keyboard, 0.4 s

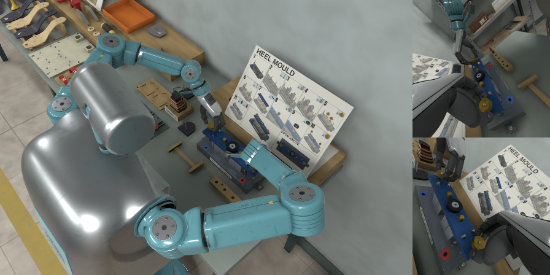R 167 1056 737, 0 100 0, 41 0 91, 30, tips 15 24 124, 24 69 125, 6 69 125. L 12 1055 918, -1 100 1, -77 -2 63, 30, tips 15 -24 124, 25 -70 126, 6 -69 125. Base. Camera 1176, 0 78 63, 100 1 0

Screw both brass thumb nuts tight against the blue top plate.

R> a1 s1 q25 L> a1 f1 s1 q25 x1 index -1 -1 -1 middle 1 0 0
